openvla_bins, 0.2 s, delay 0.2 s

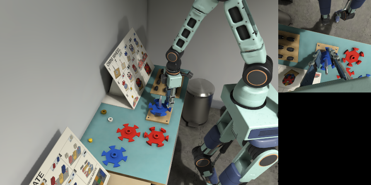R 155 43 1345, -1 76 64, 21 63 -75, 31. Base. Camera 996, 0 -76 -65

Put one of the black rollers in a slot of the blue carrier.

128 116 143 129 105 109 57 128 128 128
